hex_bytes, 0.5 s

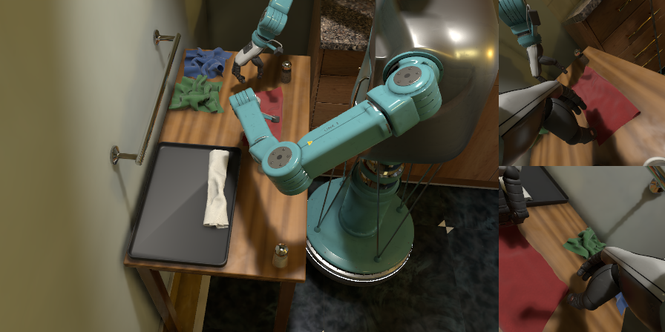R 4 1026 1127, 18 98 2, -98 18 -8, 40, tips 15 19 125, 21 75 126, 4 74 126. L 10 1032 920, -1 100 0, -9 0 -100, 41, tips 15 -19 124, 21 -75 126, 4 -75 125. Base. Camera 1107, 0 81 59, 100 0 0

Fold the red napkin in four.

8008008008008008009328008008008008008008008008008D955D8BC8086E67FF84C80080E8008007F18008007E6801800800800
